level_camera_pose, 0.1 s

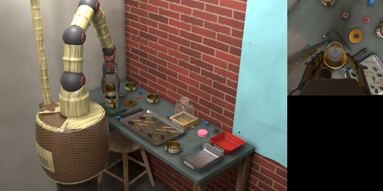R -218 1139 2367, 0 100 1, 100 0 3, 79. Base. Camera 2046, 0 45 89, 100 0 0
R446785842500600501600500503079 B500500500

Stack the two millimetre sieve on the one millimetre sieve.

R446788842500600501600500503068
